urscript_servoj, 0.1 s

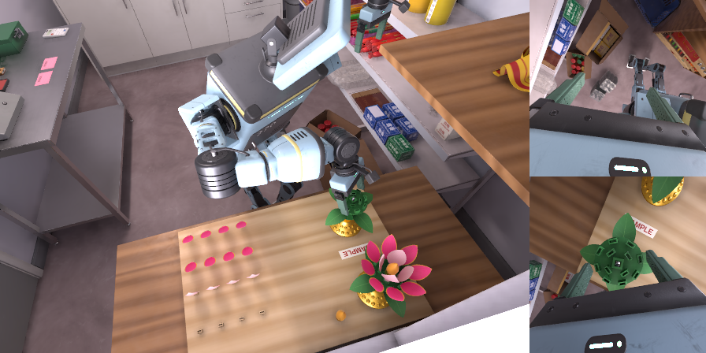R joints 144 27 -104 102 -84 74 61, 540 -78 163, 33 9 -94, 23 -97 -1, 95. L joints 64 129 10 124 148 -107 33, 213 362 341, 0 0 -100, 0 -100 0, 110. Torso joints 394. Base. Camera 737 -523 890, -49 34 -81, 65 76 -7
servoj([2.5159, 0.4710, -1.8075, 1.7826, -1.4736, 1.2907, 1.0662]) # right
rq_move(34) # right
servoj([1.1124, 2.2593, 0.1769, 2.1621, 2.5789, -1.8593, 0.5780]) # left
rq_move(0) # left
set_torso([0.394])
set_base([0.000, 0.000, 0.0000])

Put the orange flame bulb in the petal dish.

servoj([2.5194, 0.4726, -1.8048, 1.7849, -1.4703, 1.2941, 1.0668]) # right
